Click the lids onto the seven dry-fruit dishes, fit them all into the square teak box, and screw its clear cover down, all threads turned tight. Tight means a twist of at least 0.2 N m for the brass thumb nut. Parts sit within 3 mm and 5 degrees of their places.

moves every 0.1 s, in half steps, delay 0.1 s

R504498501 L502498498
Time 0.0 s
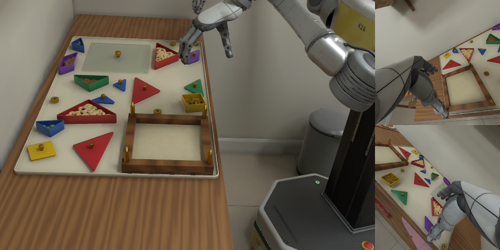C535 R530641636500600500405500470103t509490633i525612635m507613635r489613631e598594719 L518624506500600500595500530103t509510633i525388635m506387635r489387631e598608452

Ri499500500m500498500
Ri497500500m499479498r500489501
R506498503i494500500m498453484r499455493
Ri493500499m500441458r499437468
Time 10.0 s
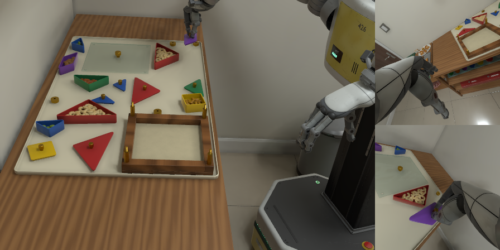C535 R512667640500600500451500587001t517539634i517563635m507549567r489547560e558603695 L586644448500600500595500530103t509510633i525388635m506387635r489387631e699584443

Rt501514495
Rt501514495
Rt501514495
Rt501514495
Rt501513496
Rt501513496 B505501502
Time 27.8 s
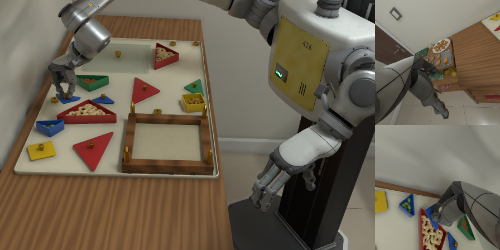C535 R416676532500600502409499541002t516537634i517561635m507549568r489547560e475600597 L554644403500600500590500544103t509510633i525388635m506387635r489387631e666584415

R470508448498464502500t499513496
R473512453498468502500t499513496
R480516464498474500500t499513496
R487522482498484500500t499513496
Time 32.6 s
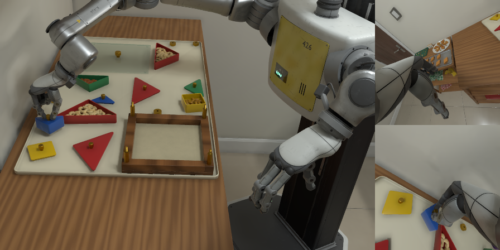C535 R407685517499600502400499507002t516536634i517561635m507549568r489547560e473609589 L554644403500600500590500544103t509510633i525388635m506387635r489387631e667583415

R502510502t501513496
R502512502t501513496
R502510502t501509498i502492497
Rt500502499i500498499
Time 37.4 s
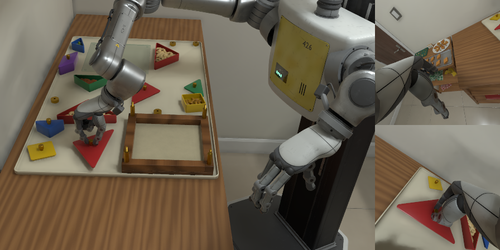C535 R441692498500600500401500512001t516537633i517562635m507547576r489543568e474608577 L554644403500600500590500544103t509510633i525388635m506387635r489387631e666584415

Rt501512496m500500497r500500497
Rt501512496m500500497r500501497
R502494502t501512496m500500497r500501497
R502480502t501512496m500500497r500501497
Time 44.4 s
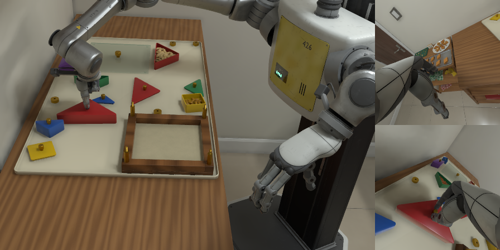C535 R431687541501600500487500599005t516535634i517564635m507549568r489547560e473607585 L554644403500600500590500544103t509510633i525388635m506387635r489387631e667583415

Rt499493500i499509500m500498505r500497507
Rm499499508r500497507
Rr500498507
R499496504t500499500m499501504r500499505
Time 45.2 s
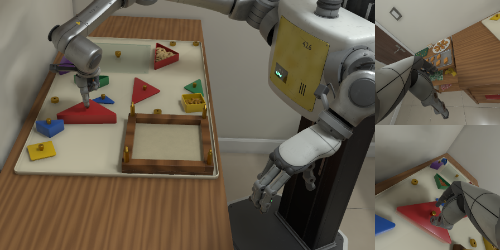C535 R431683541501600500486500599017t515528634i516574635m507547577r489543571e474604586 L554644403500600500590500544103t509510633i525388635m506387635r489387631e666584415

R491476482500480500500t500502500
R488484474500474500500t501507499i501493499m500500499r500501499
R485488469500468500500t500501500i500499500m500500501r500500501
R483490467500464500500t500504499i500495499m500501500r500501500
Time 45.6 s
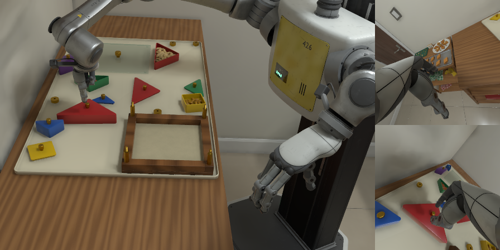C535 R429678537501600500472500596013t515530634i517572635m507547579r489543571e475601584 L554644403500600500590500544103t509510633i525388635m506387635r489387631e666584415

R483492467500464502500t500498501i499502501m500500502r500500501
R483496467498464502500i499501500
R483498467498464502500
R481498467500464502500t500499500
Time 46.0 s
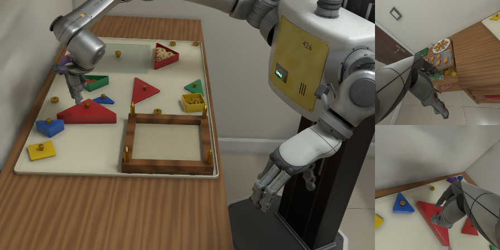C535 R425677529501600500447500585012t515531634i516571636m507547580r489544571e475600580 L554644403500600500590500544103t509510633i525388635m506387635r489387631e666584415

R483498465500464500500
R483498465498464500500
R483498467498464502500
R483498467498464502500
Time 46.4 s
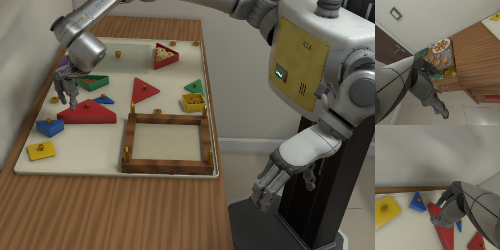C535 R421677520501600501426500567013t515530634i516571635m507547581r489544571e476600578 L554644403500600500590500544103t509510633i525388635m506387635r489387631e666584415

R483498467498464502500
R483500467498464502500
R483500467498464502500
R483500467498464502500
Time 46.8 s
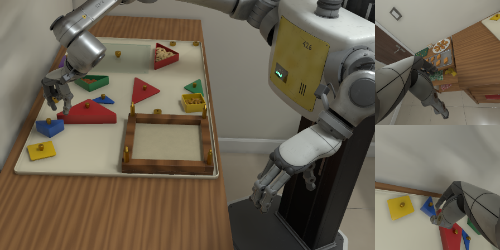C535 R417677512501600501410500545013t515530634i516571635m507547581r489544571e476600577 L554644403500600500590500544103t509510633i525388635m506387635r489387631e667584415

R483500467498464500500
R483500467498464500500
R481504467498464502500
R481508467498464502500
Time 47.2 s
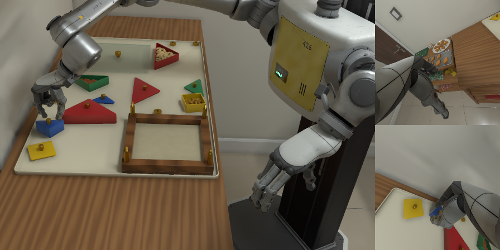C535 R413677504501600501402501518013t515530634i516571635m507547581r489544571e475603576 L554644403500600500590500544103t509510633i525388635m506387635r489387631e667584415

R483516467498466502500
R485522469498466502500
R486534473498470500500
R489540482498478500500
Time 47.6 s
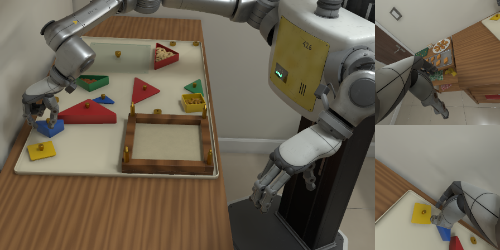C535 R409680496500600501400500491013t515530634i516571635m507547581r489544571e475608574 L554644403500600500590500544103t509510633i525388635m506387635r489387631e667584415

R496540489498488500500
R500530498
R502516502
hold
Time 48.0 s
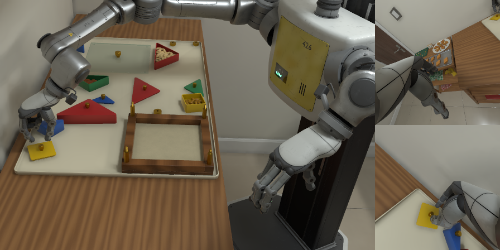C535 R407689493501600500402501481013t515530634i516571635m507547581r489544571e474615572 L554644403500600500590500544103t509510633i525388635m506387635r489387631e667583415

hold
R501510504
R501522504t500502500i500499500
R502524502500498500500t501505500i500496500
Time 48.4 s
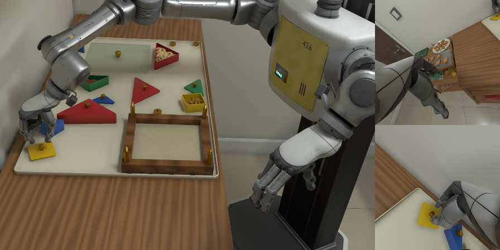C535 R407690493500600500402500481013t515530634i516571635m507547581r489544571e474616572 L554644403500600500590500544103t509510633i525388635m506387635r489387631e667583415

R504520503
R504510503t501504500i501496500
Rt501504500i501496500
Ri500496500
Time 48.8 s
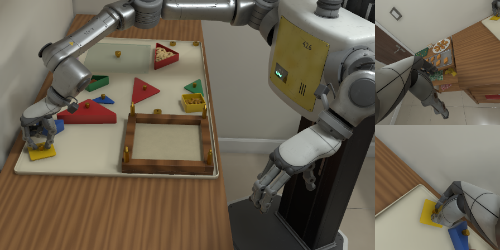C535 R407695493500600500402501480006t516534634i517567635m507547581r489544571e474618571 L554644403500600500590500544103t509510633i525388635m506387635r489387631e667584415

Rt501504500i500496500
Rt501504500i500496500
Rt500503499i500497499m500500499
R502494502t500508497i501492497m500500497r500500498
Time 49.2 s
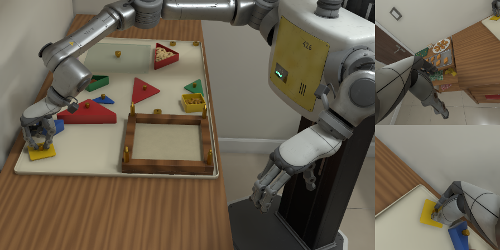C535 R407694493500600500402500480002t516537635i517564636m507547581r489544571e474618571 L554644403500600500590500544103t509510633i525388635m506387635r489387631e667583415

R502490502t501513495i502487495m500500496r500500497
R502482502t501513495r500500497
R502480502t501513496i502487496m500500497r500500497
R502486502t501513496m500500497r500500497
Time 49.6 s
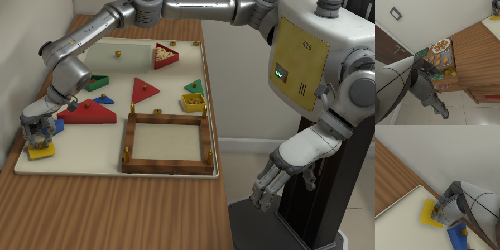C535 R407693493500600500402500480000t517538634i517563635m507547577r489544569e474617572 L554644403500600500590500544103t509510633i525388635m506387635r489387631e667584415

Rt500513496m500500497r500500497
Rt501513496i502487495m500500497r500500497
Rt501513496m500500497r500501497
R501494504t500513496m500500497r500501497
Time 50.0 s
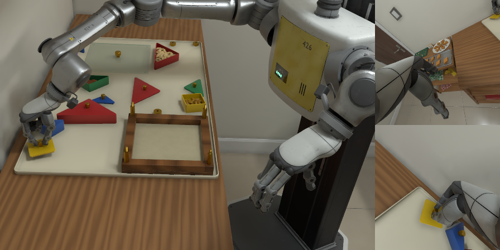C535 R407691493500600500402500480001t517538634i517563635m507547574r489544565e474617572 L554644403500600500590500544103t509510633i525388635m506387635r489387631e667584415

R503480505t501513496m500500497r500501497
R505462505500502500500t501514496m500500497r500501498
R514448510500506500500t501514496m500501497r500501498
R524440516500512500500t501514496r500502499
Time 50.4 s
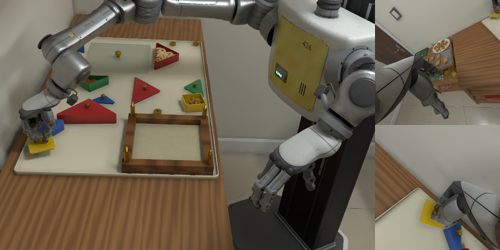C535 R408687493500600500402500481001t517538634i517562635m507548570r489545561e474614573 L554644403500600500590500544103t509510633i525388635m506387635r489387631e667583415

R538444527500518500500t501513496
R551452537500524500500t500513495
R562462543500528500500t500513495e508444526
R569470548502532498500t500513495
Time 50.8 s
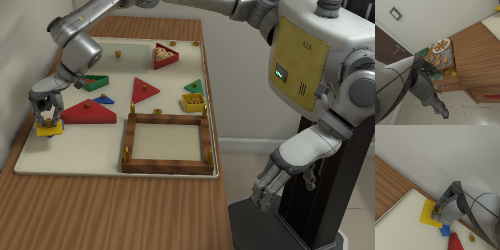C535 R415676498500600500400500493001t517538634i517563635m507549568r489547560e475603579 L554644403500600500590500544103t509510633i525388635m506387635r489387631e667583415

R577478551502534498500t500513496
R580486554502536498500t500513496
R580492556502538498500t500513496
R580496554503538496500t500513496
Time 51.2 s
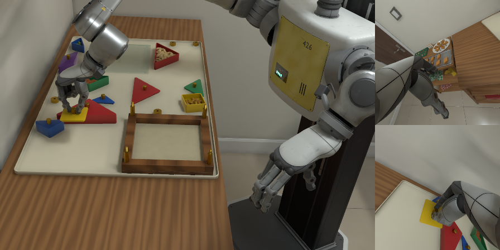C535 R431671509499600500402499518001t517538634i517563635m507549568r489547560e477592585 L554644403500600500590500544103t509510633i525388635m506387635r489387631e666583415

R580498554503538496500t500513496
R582500556504538499500t500513496
R580498556504538499500t500513496
R580498554502538498500t500513496
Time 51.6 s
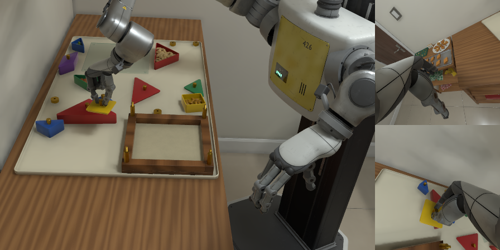C535 R449671520499600500411499545001t517538634i517563635m507549568r489547560e478588589 L554644403500600500590500544103t509510633i525388635m506387635r489387631e666583415

R582500554502538498500t500513496e503490505
R582500556502538498500t500513496e503492505
R580500554502538498500t500513496e501496506
R580500554503538496500t500513496e501500506
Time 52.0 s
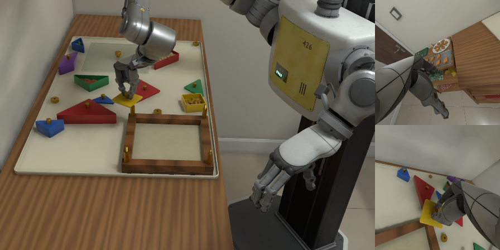C535 R466671532499600501427499568001t517538634i517563635m507549568r489547560e479585591 L554644403500600500590500544103t509510633i525388635m506387635r489387631e666583415

R580500554503538496500t500513496e501496506
R582500556502538498500t500513496e508480501
R582500556502538498500t500513496e508482501
R580502554502538498500t500513496e503494505
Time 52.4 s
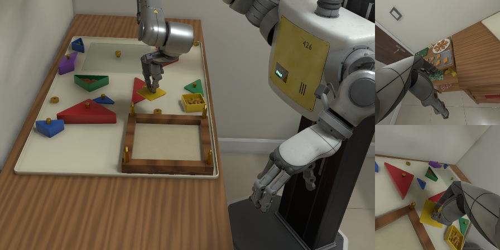C535 R483671543500600501449499586001t517538634i517563635m507549568r489547560e480582593 L554644403500600500590500544103t509510633i525388635m506387635r489387631e666583415

R578506553502536498500t500513496e499504508
R576508553502536498500t500513496e496508510
R573512550502534498500t500513496e494512509
R569516546502532498500t500513496e493514505
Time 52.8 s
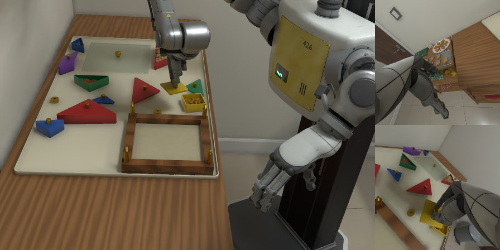C535 R500672554499600502474498596001t517538634i517563635m507549568r489547560e481582595 L554644403500600500590500544103t509510633i525388635m506387635r489387631e666584415

R561524538501528496500t500513496
R549530532501524496500t500513496
R531532523500516498500t500513496
R514528510t500513496
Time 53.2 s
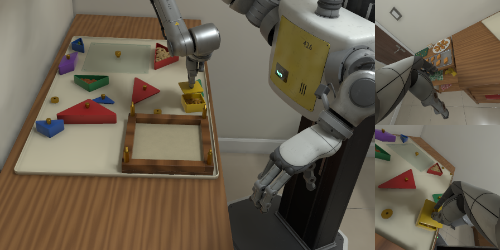C535 R513677562500600502494498600001t517538634i517563635m507549568r489547560e479586596 L554644403500600500590500544103t509510633i525388635m506387635r489387631e666584415

R505518505500502498500t500513496
Rt500513496
R502500502t500513496
Rt500513496
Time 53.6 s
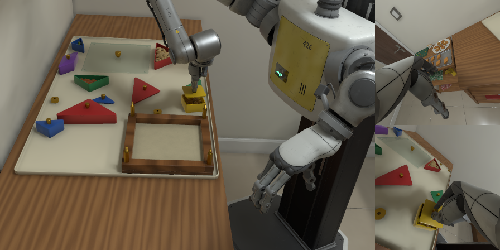C535 R515681564501600503497497600001t517538634i517563635m507549568r489547560e478589595 L554644403500600500590500544103t509510633i525388635m506387635r489387631e666584415

Rt500513496
R502504502t500513496
R502510502t500513496
R501514504500500502500t500513496
R503514505t500513496
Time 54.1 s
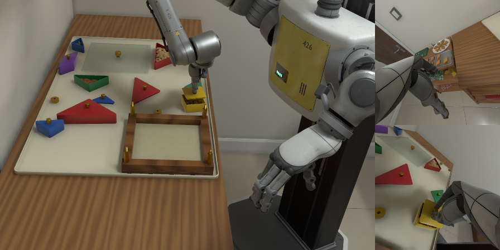C535 R515682564501600503497497600001t517538634i517563635m507549568r489547560e478590594 L554644403500600500590500544103t509510633i525388635m506387635r489387631e666584415

R504516503t500513496
R502518502498500500500t500513496
R500518502t500513496
R500518502t500513496
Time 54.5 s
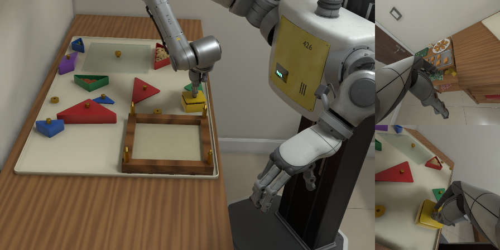C535 R515686564501600502497498600001t517538634i517563635m507549568r489547560e477593592 L554644403500600500590500544103t509510633i525388635m506387635r489387631e666584415

R502520502t500513496
R502520502t500513496
R502526502t501513496e496514487
R501530504t501513496
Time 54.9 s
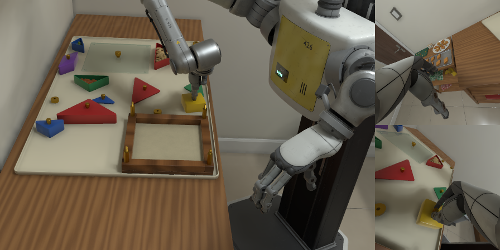C535 R515689564500600502498498600001t517539634i517563635m507549568r489547560e476595592 L554644403500600500590500544103t509510633i525388635m506387635r489387631e666583415

R499532504t501512496
R499530504t501512496
R499522504t501512496
R499512504t501513497
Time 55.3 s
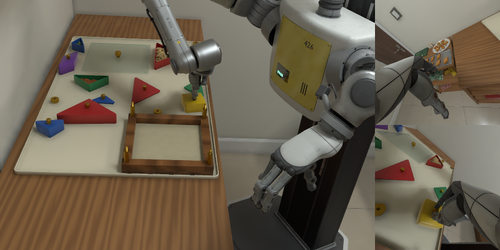C535 R516689564500600502497498600001t517539633i517563635m507549568r489547560e476594591 L554644403500600500590500544103t509510633i525388635m506387635r489387631e666584414

R499500504t501513497
R502490502t501513496
R502482502t501513496
R502480502t501513496
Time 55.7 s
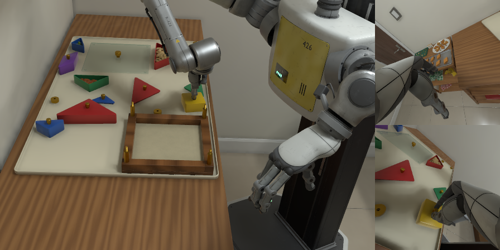C535 R515687564501600502497498600001t517539634i517563635m507548568r489547560e476594592 L554644403500600500590500544103t509510633i525388635m506387635r489387631e666584414

R504486503t501512496
R502494502t501512496
Rt501513496
Rt501513496
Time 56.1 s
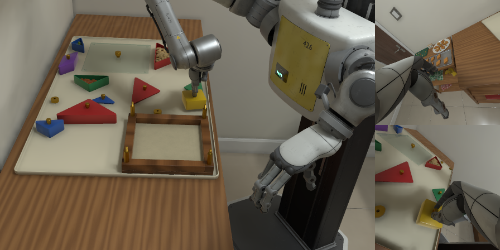C535 R515685564501600502497498600001t517539634i517563635m507548568r489547560e477592593 L554644403500600500590500544103t509510633i525388635m506387635r489387631e666584415

Rt501513496
Rt501513496
R502504502t501513496
R502512502t501513496
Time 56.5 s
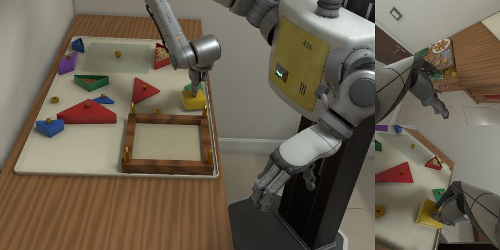C535 R515685564501600502497498600001t517539634i517563635m507548568r489547560e477592593 L554644403500600500590500544103t509510633i525388635m506387635r489387631e666584415

R502514502t501513496
R502512502t501509497i502490497
Rt500503499i500497499
R500498502t500499500i500501500
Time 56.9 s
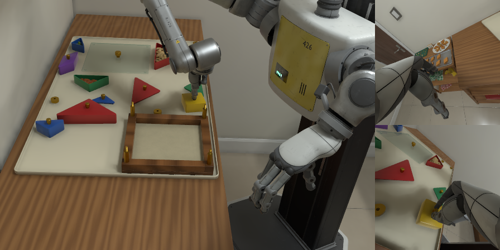C535 R516688564501600502497498600001t517539634i517563635m507548568r489547560e476594592 L554644403500600500590500544103t509510633i525388635m506387635r489387631e666584415

hold
R502496502t500499500i500501500
R502494502t500499500
Rt500497500i500503500
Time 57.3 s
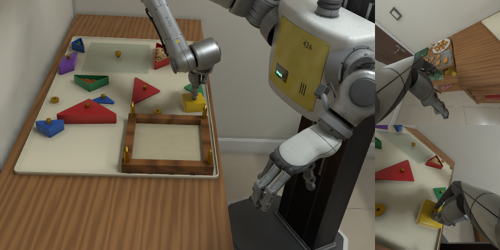C535 R515688564501600502497498600004t516537634i517565635m507548568r489547560e476594592 L554644403500600500590500544103t509510633i525388635m506387635r489387631e666584415

Rt499493500i500507500m500500502r500498503
Rt498491500i499508500m500500505r500499505
Rm500499504r500499506
Rm500499508r500499506
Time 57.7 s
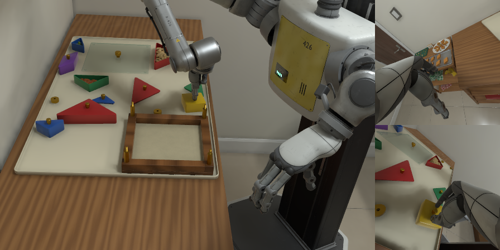C535 R515687564501600502497498600015t515529634i517573635m507548571r489545564e476593592 L554644403500600500590500544103t509510633i525388635m506387635r489387631e666584415

R502494502m500500505r500499505
R502480502r500498504
R497468504m499500502
R488464510m499499503
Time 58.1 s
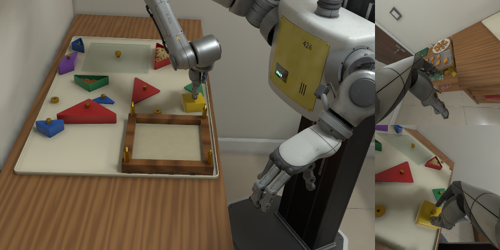C535 R515684564501600502497498600017t515527634i516574635m507548577r489544570e477592593 L554644403500600500590500544103t509510633i525388635m506387635r489387631e666584415

R475468516t500502500i500498500r500500501
R451476526500502500500t500504499i500496499e514476563
R429482537t501509498i501492498m500500499r500500498
R418488543500502502500t500501500i500499500m500501501r500500501
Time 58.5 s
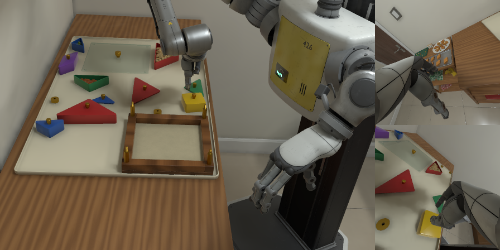C535 R507678568501600502498498600013t515530634i516572635m506546579r489543571e479587603 L554644403500600500590500544103t509510633i525388635m506387635r489387631e666584415

R412496544498502502500t500503500i501496500m500501500r500500499
R412502544498502502500t500507498i501493498m500500497r500501497
R416508545499502504500t500499500i499500500m500500501r500500501
R423516540t499496501i499504501r500500502e510506536
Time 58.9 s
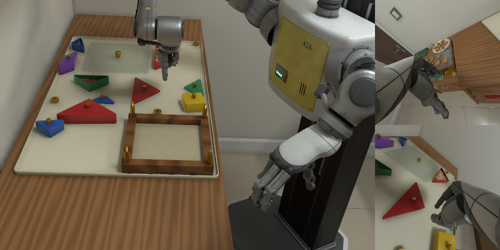C535 R488678577501600500500500600004t516536633i518565634m507547578r489544569e484587621 L554644403500600500590500544103t509510633i525388635m506387635r489387631e666584415

R431524535500502502500e505508521
R447534526e496518512
R462542520e491522503
R480540511
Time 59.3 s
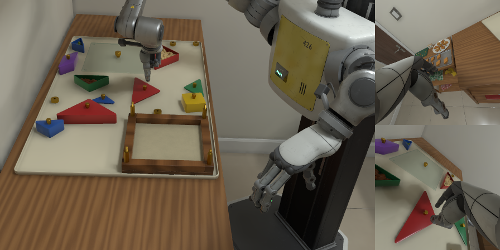C535 R474684583501600500501500600012t515530634i517571635m507547580r489544572e485589628 L554644403500600500590500544103t509510633i525388635m506387635r489387631e666583415

R495528505
R500514502
hold
hold
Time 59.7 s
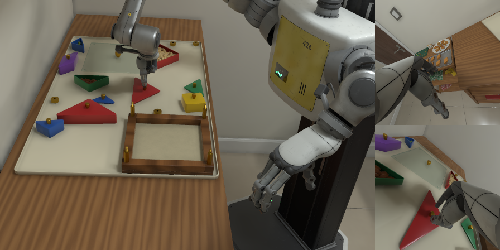C535 R472689584500600500501500600013t515530634i517571635m507547580r489544572e483592627 L554644403500600500590500544103t509510633i525388635m506387635r489387631e666584415

R502500500
R502510500
R502522500t500502500i499499500
R502524500t501505500i500496500
R502520500t501505500i500495500
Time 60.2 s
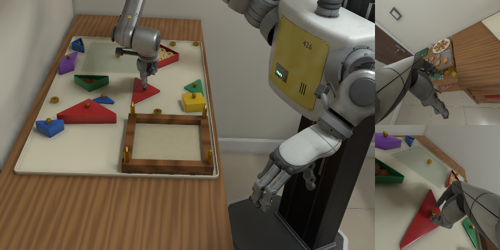C535 R473692584500600500501500600012t515530634i517571635m507547580r489544572e483594626 L554644403500600500590500544103t509510633i525388635m506387635r489387631e666584415

R502512502t501505500i501495500
Rt501504500i501495500
Rt500504500i500495500
Rt501504500i500495500
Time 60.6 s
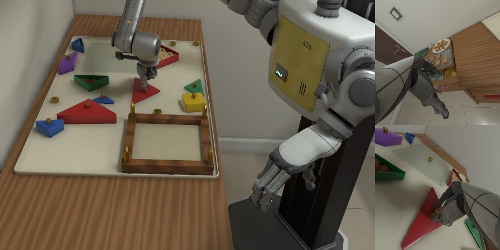C535 R473695584500600500501500600004t516536634i517565636m507547580r489544572e482596625 L554644403500600500590500544103t509510633i525388635m506387635r489387631e666584415

Rt500502499i500497499
R502498500t500508497i501492497m500500498r500500498
R502494500t501513495i502487495m500500496r500500497
R502488500t501514495r500500497
